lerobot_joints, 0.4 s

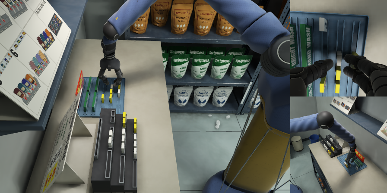R joints 48 127 -107 93 -37 21 -47, -36 -1003 81, 0 0 -100, -34 94 0, 22, tips 0 -23 177, 15 22 178, -15 22 179. Torso joints 813. Base. Camera 947 -506 1037, -69 -20 -70, -32 95 5
{"j1.pos": 47.8, "j2.pos": 127.4, "j3.pos": -106.7, "j4.pos": 92.8, "j5.pos": -36.6, "j6.pos": 21.4, "j7.pos": -47.4, "grip.pos": 15, "thumb_x.pos": 0.0, "thumb_y.pos": -23.1, "thumb_z.pos": 176.8, "index_x.pos": 15.2, "index_y.pos": 21.8, "index_z.pos": 178.4, "middle_x.pos": -15.2, "middle_y.pos": 21.9, "middle_z.pos": 178.7, "t1.pos": 813.0, "forward.pos": 0.0, "left.pos": 0.0, "turn_left.pos": 0.0}

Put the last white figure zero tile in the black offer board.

{"j1.pos": 48.9, "j2.pos": 126.0, "j3.pos": -109.0, "j4.pos": 92.2, "j5.pos": -35.1, "j6.pos": 20.5, "j7.pos": -47.1, "grip.pos": 15, "thumb_x.pos": 0.0, "thumb_y.pos": -22.8, "thumb_z.pos": 176.7, "index_x.pos": 15.2, "index_y.pos": 21.0, "index_z.pos": 178.5, "middle_x.pos": -15.2, "middle_y.pos": 22.0, "middle_z.pos": 178.6, "t1.pos": 813.0, "forward.pos": 0.0, "left.pos": 0.1, "turn_left.pos": 0.0}
